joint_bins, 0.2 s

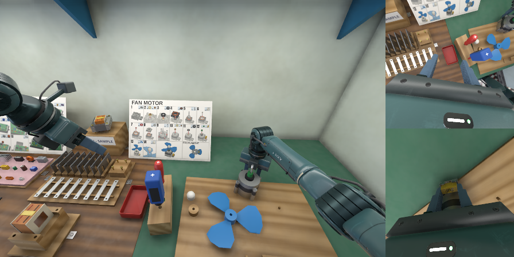R joints 60 15 -48 43 -133 89 47, 606 -222 40, -1 -1 -100, -50 -87 1, 35. L joints 127 78 -115 121 96 -66 13, 446 288 312, 44 -25 -86, -50 -86 0, 56. Torso joints 436. Base. Camera 119 4 584, 84 4 -54, 5 -100 0

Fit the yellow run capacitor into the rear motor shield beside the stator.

127 129 128 129 128 127 128 67 128 128 128 128 128 128 128 130 128 128 128 128
